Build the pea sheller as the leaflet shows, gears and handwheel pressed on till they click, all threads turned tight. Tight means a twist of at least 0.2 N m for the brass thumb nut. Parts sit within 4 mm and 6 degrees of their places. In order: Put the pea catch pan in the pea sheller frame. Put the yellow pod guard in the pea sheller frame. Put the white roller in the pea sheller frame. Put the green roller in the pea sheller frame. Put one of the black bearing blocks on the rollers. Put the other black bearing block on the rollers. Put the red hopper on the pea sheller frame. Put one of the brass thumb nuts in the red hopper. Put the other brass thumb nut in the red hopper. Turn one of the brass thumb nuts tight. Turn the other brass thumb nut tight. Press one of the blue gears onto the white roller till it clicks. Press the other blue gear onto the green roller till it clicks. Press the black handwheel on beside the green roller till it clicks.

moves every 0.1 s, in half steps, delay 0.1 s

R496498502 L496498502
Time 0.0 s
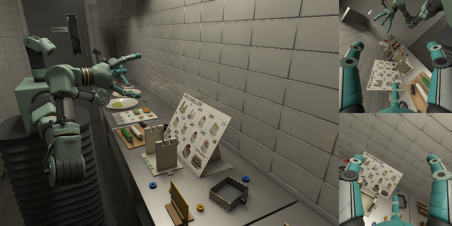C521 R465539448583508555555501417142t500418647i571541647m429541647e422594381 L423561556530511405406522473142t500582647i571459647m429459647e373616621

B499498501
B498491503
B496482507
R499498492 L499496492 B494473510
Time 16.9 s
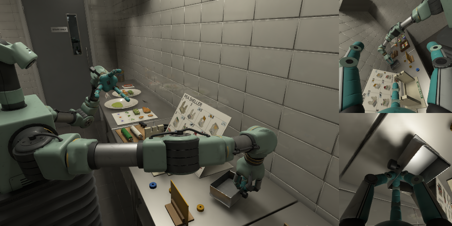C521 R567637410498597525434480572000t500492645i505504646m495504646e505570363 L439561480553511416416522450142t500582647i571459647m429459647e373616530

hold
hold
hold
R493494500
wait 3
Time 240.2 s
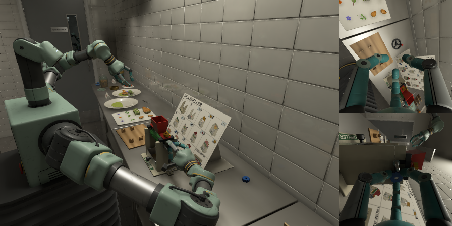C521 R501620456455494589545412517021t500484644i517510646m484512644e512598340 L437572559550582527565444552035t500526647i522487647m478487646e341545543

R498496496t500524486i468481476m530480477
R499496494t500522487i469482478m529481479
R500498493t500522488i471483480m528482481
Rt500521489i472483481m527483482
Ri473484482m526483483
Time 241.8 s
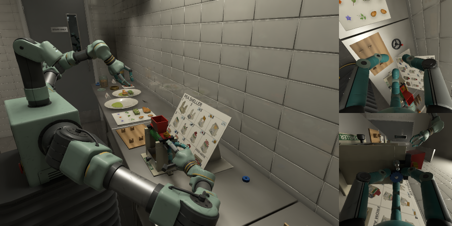C521 R501620456455494589545412517030t500478646i521512647m480513646e512598339 L437572559550582527565444552035t500526647i522487647m478487646e341545543

R505496484t500495501
R513496470
R523494452498500499500t500498500
R538486436492500494500
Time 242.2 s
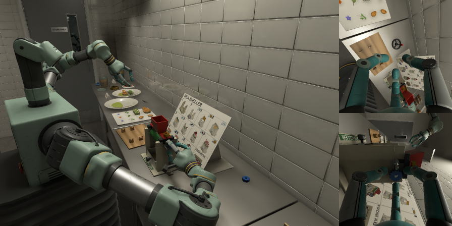C521 R502620454455494589545412517042t500471647i525515647m475515647e511597338 L437572559550582527565444552035t500526647i522487647m478487646e341545543

R555476424482502487500m499500500
R573462420473502480500
R585450421465502474500
R594446425460500470500
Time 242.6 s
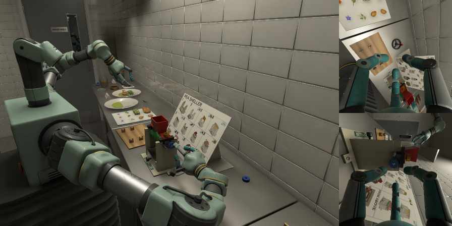C521 R511617442456505590539411524044t500470646i525515647m474515647e509589329 L437572559550582527565444552035t500526647i522487647m478487646e341545543

R600446430457500468500
R606450435454500468500
R610452440454500468500
R614458448454500468500
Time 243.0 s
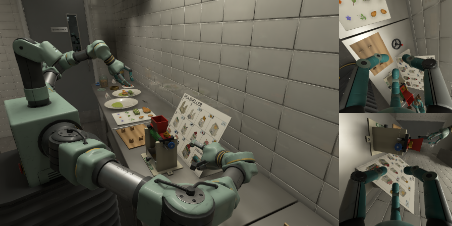C521 R529609429460535585523414546044t500470646i525515647m474515647e507579325 L437572559550582527565444552035t500526647i522487647m478487646e341545543

R618466459456498469500
R623480473456498469500e547448593
R622492487456496469500
R618512506454496468500
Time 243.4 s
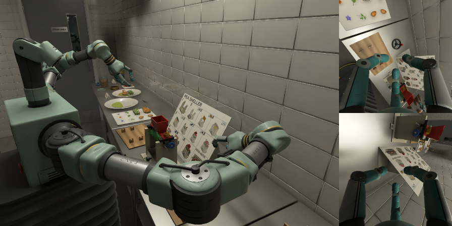C521 R550604420469563571508427568044t500470646i525515647m474515647e513571335 L437572559550582527565444552035t500526647i522487647m478487646e341545543

R610532523453494470500
R594556541453494470500
R576576555453494470500
R554594565453494470500
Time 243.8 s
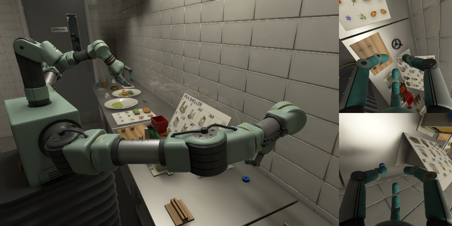C521 R571609422480584551495448585044t500470646i525515647m474515647e520564359 L437572559550582527565444552035t500526647i522487647m478487646e341545543

R534604571452492471500
R516604569455492474500
R504598565460492477500
R496582552464494481500
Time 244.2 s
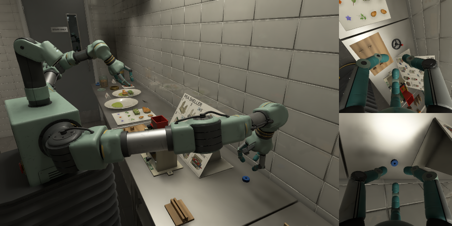C521 R580626433494597524485475596044t500470646i525515647m474515647e522567382 L437572559550582527565444552035t500526647i522487647m478487646e340545543

R493568542472496484500
R491546528480498487500
R491532518488498493500
hold
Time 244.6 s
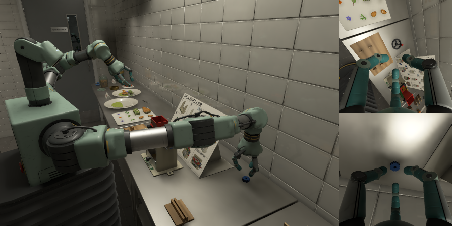C521 R580640441504600505480495598044t500470646i525515647m474515647e521572396 L437572559550582527565444552035t500526647i522487647m478487646e340545543

hold
hold
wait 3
R494498495
hold
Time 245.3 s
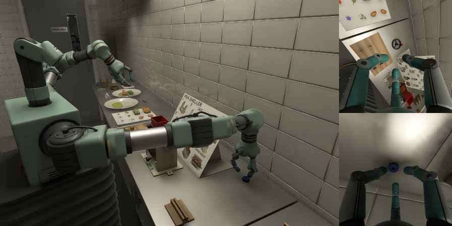C521 R580642442505600503480498598044t500470646i525515647m474515647e520573399 L437572559550582527565444552035t500526647i522487647m478487646e340545543

hold
hold
R498504493
R499512492498500499500
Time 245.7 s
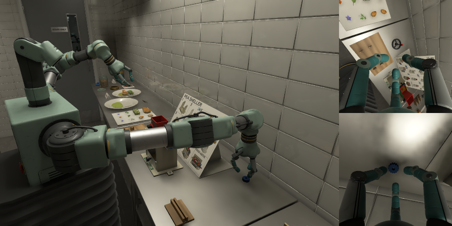C521 R579642442505600503480498598044t500470646i525515647m474515647e520573398 L437572559550582527565444552035t500526647i522487647m478487646e340545543

R500522490
R500526490
R499528492
R496528495
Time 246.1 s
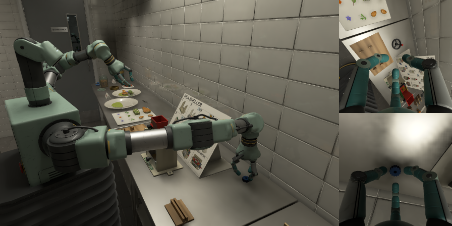C521 R580646441505600502480499598044t500470646i525515647m474515647e520575398 L437572559550582527565444552035t500526647i522487647m478487646e340545543

R497522498
R497516498
hold
R495502496
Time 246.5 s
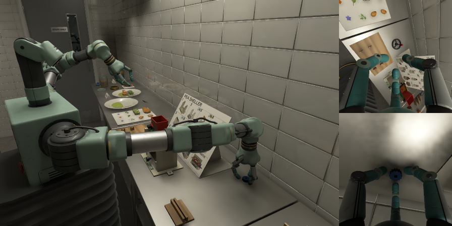C521 R580650441505600502480499598044t500470646i525515647m474515647e520578399 L437572559550582527565444552035t500526647i522487647m478487646e340545543

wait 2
Rt500504500i496498500m504497500
hold
Rt500504500i496497500m504497500
Rt500504500i496497500m505498500
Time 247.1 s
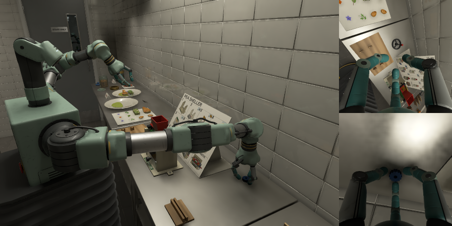C521 R580651441505600502480499598038t500473646i523514646m477513647e520579400 L437572559550582527565444552035t500526647i522487647m478487646e340545543

Rt500504500i496498500m505498500
Rt500504500i496498500m505498500
Rt500504500i496498500m505497500
Rt500504500i501500500m501499500
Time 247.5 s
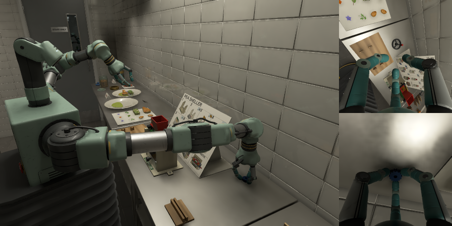C521 R580651441505600502480499598028t500478646i519511646m481511647e520579400 L437572559550582527565444552035t500526647i522487647m478487646e340545543

Rt500503499i495497498m506496497
Rt500511495i485491492m516491491
Rt500518490i476486485m525486484
Rt500520489i474485483m526485482
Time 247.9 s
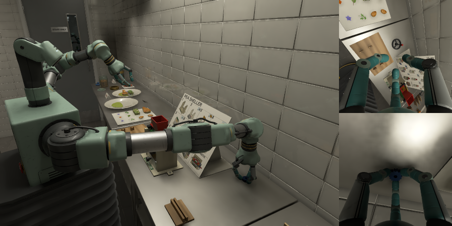C521 R580651441505600502480499598024t500480646i518510646m483510646e520579400 L437572559550582527565444552035t500526647i522487647m478487646e340545543

R495494496i475486484m525485483
R495490496
R495478496
R494464498
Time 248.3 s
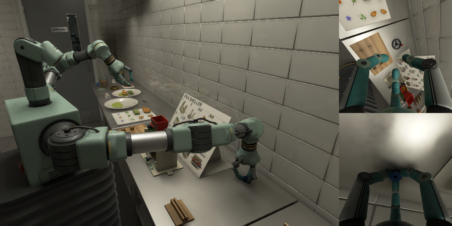C521 R580650441505600502480499598022t500481646i517510646m484510646e520578399 L437572559550582527565444552035t500526647i522487647m478487646e340545543

R494454498
R495456496
R495466496
hold
